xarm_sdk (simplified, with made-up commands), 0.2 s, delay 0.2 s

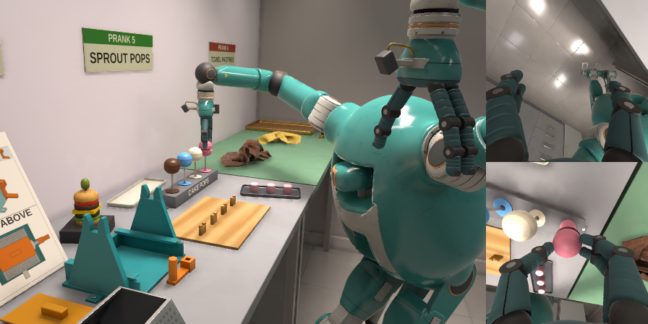R 400 -497 993, 0 0 -100, -33 -94 0, 37, tips 0 -28 145, 12 27 146, -12 26 147. L 345 398 1166, 0 0 -100, 0 -100 0, 126, tips 0 75 145, 12 -74 147, -12 -74 147. Base. Camera 758 812 1283, -35 -90 -26, -94 35 3
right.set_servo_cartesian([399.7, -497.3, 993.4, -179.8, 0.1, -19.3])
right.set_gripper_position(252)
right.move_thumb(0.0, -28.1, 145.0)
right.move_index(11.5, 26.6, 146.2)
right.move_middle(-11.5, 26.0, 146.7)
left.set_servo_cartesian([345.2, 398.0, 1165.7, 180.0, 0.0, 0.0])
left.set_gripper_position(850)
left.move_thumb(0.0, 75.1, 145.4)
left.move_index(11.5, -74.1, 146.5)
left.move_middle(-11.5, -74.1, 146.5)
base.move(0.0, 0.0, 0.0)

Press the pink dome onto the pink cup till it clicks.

right.set_servo_cartesian([399.5, -497.5, 978.3, -179.8, -0.1, -19.3])
right.set_gripper_position(154)
right.move_thumb(0.0, -18.1, 142.3)
right.move_index(11.5, 17.9, 144.2)
right.move_middle(-11.5, 17.5, 144.7)
left.set_servo_cartesian([345.0, 398.0, 1165.8, 180.0, 0.0, 0.0])
base.move(-0.1, -0.1, 0.0)
